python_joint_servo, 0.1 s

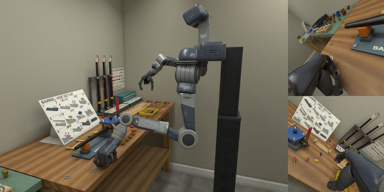R joints 59 96 -77 122 68 -82 65, 442 -184 275, 0 -1 -100, 100 0 0, 69, tips 15 5 125, 24 89 126, 6 89 126, -10 40 66, -21 39 59. L joints 85 12 -69 98 -15 -75 46, 419 427 -1, 0 0 -100, -51 -86 0, 23, tips 16 -21 106, 17 -73 107, 6 -44 74, -10 -40 66, -22 -39 59. Torso joints 651. Base. Camera -58 1120 501, 37 -91 -20, -93 -37 -2
right.servo_j([1.027, 1.672, -1.347, 2.138, 1.186, -1.428, 1.141])
right.gripper.move(0.069)
right.move_thumb(0.015, 0.005, 0.125)
right.move_index(0.024, 0.089, 0.126)
right.move_middle(0.006, 0.089, 0.126)
right.move_ring(-0.010, 0.040, 0.066)
right.move_little(-0.021, 0.039, 0.059)
left.servo_j([1.491, 0.214, -1.205, 1.702, -0.257, -1.314, 0.800])
left.gripper.move(0.023)
left.move_thumb(0.016, -0.021, 0.106)
left.move_index(0.017, -0.073, 0.107)
left.move_middle(0.006, -0.044, 0.074)
left.move_ring(-0.010, -0.040, 0.066)
left.move_little(-0.022, -0.039, 0.059)
torso.move(0.651)
base.move(0.000, 0.000, 0.000)

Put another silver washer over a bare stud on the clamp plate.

left.servo_j([1.493, 0.209, -1.205, 1.696, -0.262, -1.305, 0.800])
left.move_ring(-0.010, -0.041, 0.066)
left.move_little(-0.021, -0.039, 0.059)
